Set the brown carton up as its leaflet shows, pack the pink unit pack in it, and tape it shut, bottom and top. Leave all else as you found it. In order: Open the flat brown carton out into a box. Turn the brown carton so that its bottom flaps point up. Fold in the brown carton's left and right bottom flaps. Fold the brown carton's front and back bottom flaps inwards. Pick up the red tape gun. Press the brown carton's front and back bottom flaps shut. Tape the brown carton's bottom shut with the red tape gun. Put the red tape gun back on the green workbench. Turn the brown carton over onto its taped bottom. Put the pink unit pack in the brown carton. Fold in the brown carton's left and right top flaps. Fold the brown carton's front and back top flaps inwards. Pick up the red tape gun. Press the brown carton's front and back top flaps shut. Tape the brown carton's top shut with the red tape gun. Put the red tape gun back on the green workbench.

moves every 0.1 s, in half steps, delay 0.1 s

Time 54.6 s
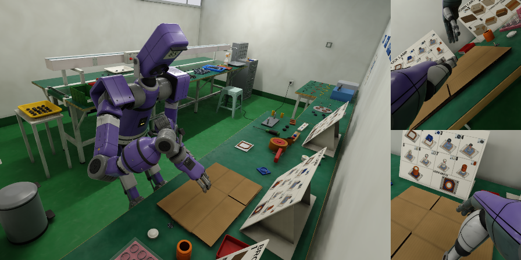C529 R513647421511591540583514446096t515488623i521606624m504606625r487607622e424642418 L490670473522594474439534572030t555397575i527357597m505347602r482355597e472674566

R526484507477502519500e550452484
R520484502479502518500e541454486
R514482498480504517500e535456489
R510482497480504514500e529462491
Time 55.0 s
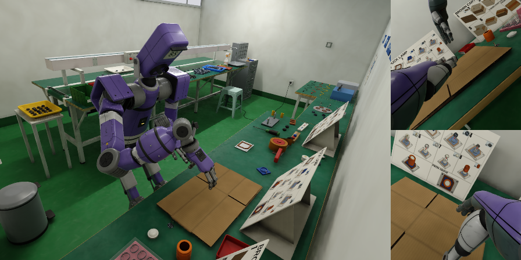C529 R518644422497597525580517443096t515488623i521606624m504606625r487607622e435631415 L490669473522594474439534572030t555397575i527357597m505347602r482355597e472674566

R509484495482504510500e523468493
R506488495485504507500e517474496
R503490495490504506500e513480497
R502492496e509486498
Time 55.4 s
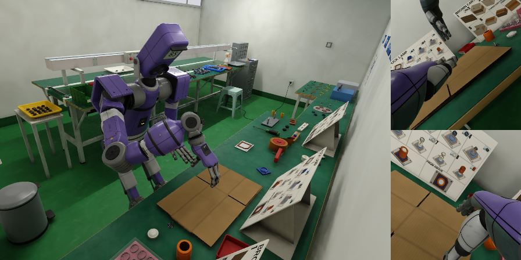C529 R519641420489599513577516438096t515488623i521606624m504606625r487607622e440624413 L490669473522594474439534572030t555397575i527357597m505347602r482355597e472674566

hold
R500498500498500501500
hold
hold
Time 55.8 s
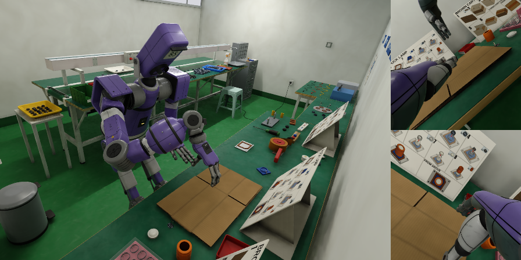C529 R519640419488599510576516437096t515488623i521606624m504606625r487607622e441622413 L490669473522594474439534572030t555397575i527357597m505347602r482355597e472674566

Le513500497
Le540500492
L500500500e563500488
Le571496485
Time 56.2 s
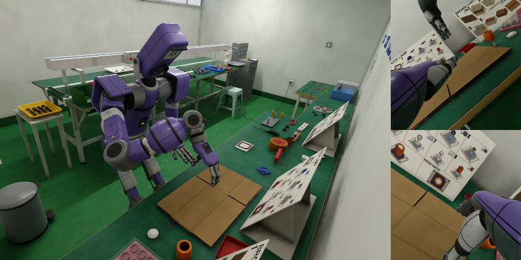C529 R519640420488599510576516437096t515488623i521606624m504606625r487607622e441622413 L490669473522594474439534572030t555397575i527357597m505347602r482355597e476674566

R507504499t500502501i500498501m500497500r500497500 L500504500e564494486
R535520494t500504501i500495501m500495500r500495500 L493520501500496500500e531496500
R566540489t500504501m500495500r500495500 L487538500500492500500e500498513
R585550486t500503501m500499500r500496500 L483548501500490500500e483500520
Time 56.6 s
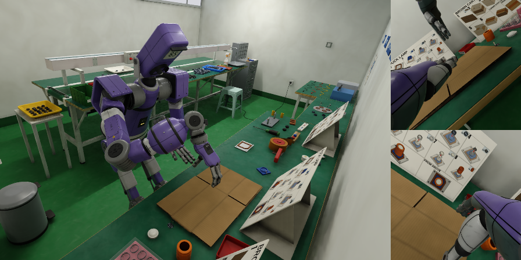C529 R522642419488599510576516437096t515490624i521603625m504603625r488604622e443623414 L490671473523594474439535571030t555397575i527357597m505347602r482355597e487674564

R588552486499502498500t500508502i500497501m500499500r500498500 L481550503500490500500
R579554488t500502500i500499500m500498500 L476548509500492500500
R575560489t500504501i500497501m500498500 L470546517500494500500
R566568491t500508501i500494501m500497500 L464544528
